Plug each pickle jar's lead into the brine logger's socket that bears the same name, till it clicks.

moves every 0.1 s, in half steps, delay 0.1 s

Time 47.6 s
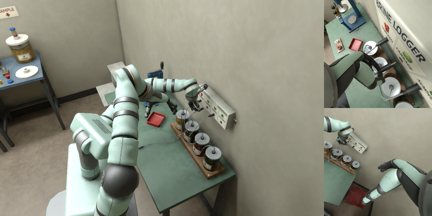C543 R498647398500600500597500524081t513490603i518589604m503590605e473631323 L549730485549580465544443431000t514472591i516457592m505463556e464687486

L506498500499502504500
L508498500499500504500
L510496501
L509496503
L507496504
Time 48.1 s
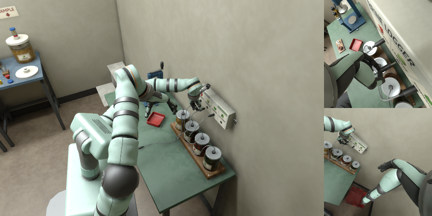C543 R498647398500600500597500524081t513490603i518589604m503590605e473631323 L552730485546581463545443431000t514472591i516457592m505463556e467687483

L509496503
L506496500
L503496500
Lt501495498i500504498
hold
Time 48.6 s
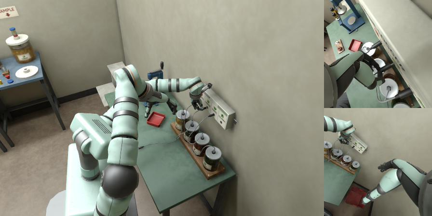C543 R498647398500600500597500524081t513490603i518589604m503590605e472631323 L554730487546581463545443431000t514472591i516457592m505463556e470687482

Lt501494497i501505497m500500499
Li501506497m500499498
L500496497t502491496i502508495
L506498500t503487493i503512492
L513498501t503484491i503514489
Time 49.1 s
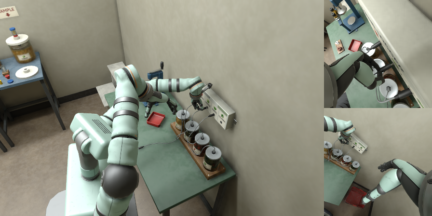C543 R498647398500600500597500524081t513490603i518589604m503590605e473631323 L554730487546581464545443431000t514471591i516457592m505462554e470687482

L516498501t503484491
L517498502m500500499
L519500504
L519498507i503515490
L519500507
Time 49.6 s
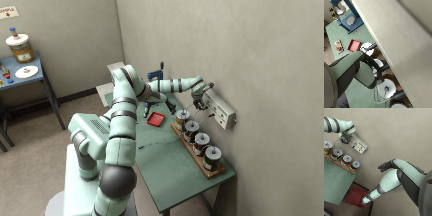C543 R497646398500600500597500524081t513490603i518589604m503590605e473631323 L556730487546581463545443431000t514469590i516456591m505462553e474688479

hold
L511502502
L506500500
L499500499
L496498499
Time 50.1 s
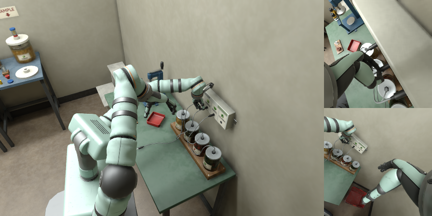C543 R498647398500600500597500524081t513490603i518589604m503590605e473632324 L556730487546581464545443431000t514469590i516456592m505462553e473688479

L494496497
hold
hold
Lt503487493i503513491
Lt502493496i502506495m500500502
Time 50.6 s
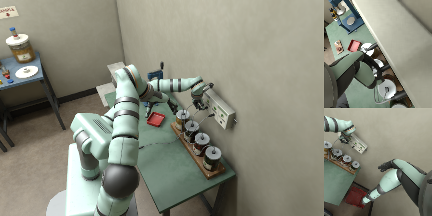C543 R498647399500600500597500524081t513490603i518589604m503590605e473631323 L556730487546581464545443431000t514469590i516457592m505462553e472687480

Lt500503499i499493499m500501503
L497496497t500511500i498484500m500501508
Lt500512501i498483500m500501505
Lt500510501
Lt500504500i500496500m500500503
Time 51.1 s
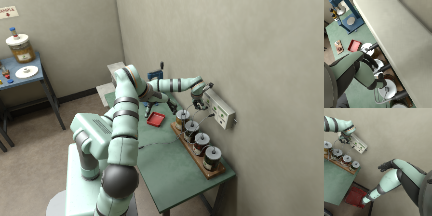C543 R498647398500600500597500524081t513490603i518589604m503590605e472631323 L555730487546581464545443431014t514480591i514441591m505463559e471687480

hold
hold
hold
hold
L493492499
L487486499499498501500
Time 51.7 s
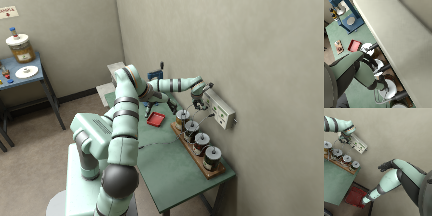C543 R498647398500600500597500524081t513490603i518589604m503590605e472631323 L555730487546581464545443431017t514482590i514440591m505463562e471687480

L479482496499486504500
L470478494497470509500
L460478487495456514500
L453482483495444517500
L446486479494440519500
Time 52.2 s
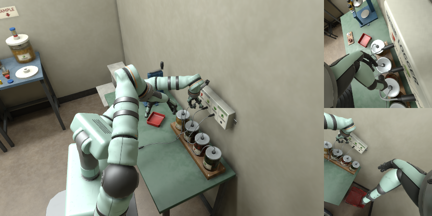C543 R498647398500600500597500524081t513490603i518589604m503590605e472631323 L548726487548584474566446448017t514482590i514440591m505463562e469684481

L440492476492438520500
L434498477492438520500
L430506475495440520500
L426514477494440521500
L424520478492438520500
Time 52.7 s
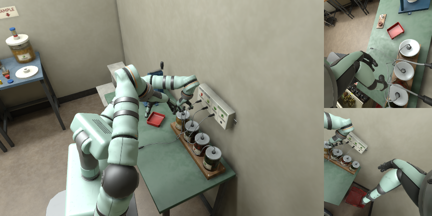C543 R498647398500600500597500524081t513490603i518589604m503590605e472631323 L530726482542591496591458498018t514482590i514440591m505463562e463681485

L423528480492438520500
L422536481492440520500
L422542484492440520500
L423548488492438520500
L425556490494438519500
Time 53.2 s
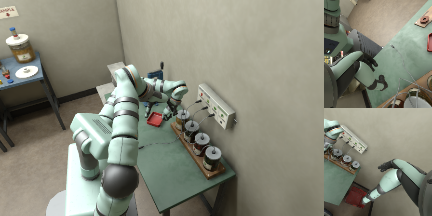C543 R498647398500600500597500524081t513490603i518589604m503590605e473631323 L509737478523597509582475552018t514482590i514440591m505463562e450688493

L425562492494440519500
L428566498492440520500
L431572501491440519500
L434576501492440517500
L438578502494440519500
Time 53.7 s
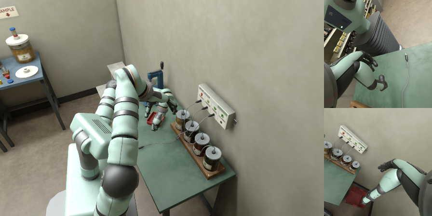C543 R498647398500600500597500524081t513490603i518589604m503590605e473631323 L489756478500600510542492590018t514482590i514440591m505463562e433695499

L444580505494442519500
L448582506495442517500
L453582506495442517500
L461580504495444517500
L470570502495450514500
